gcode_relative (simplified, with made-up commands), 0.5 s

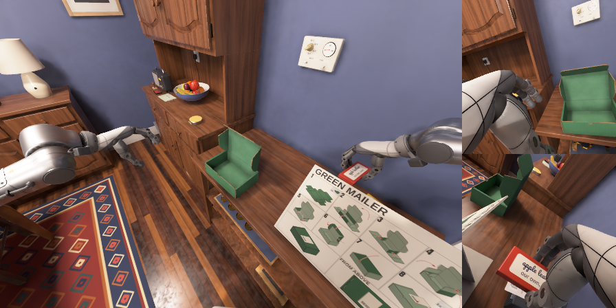R 579 -416 1032, -1 0 -100, 80 60 -1, 47, tips 13 16 134, 25 79 135, 7 80 136, -12 80 132. L 559 312 1103, 22 -46 -86, -92 21 -34, 75, tips 11 -5 134, 25 -97 135, 6 -96 136, -11 -97 131. Base. Camera 152 -8 1464, 75 6 -66, 7 -100 -1

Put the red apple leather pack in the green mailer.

T1 G91 G1 X70.2 Y80.0 Z45.4 A-0.1 B-0.4 C-17.7 S32.4
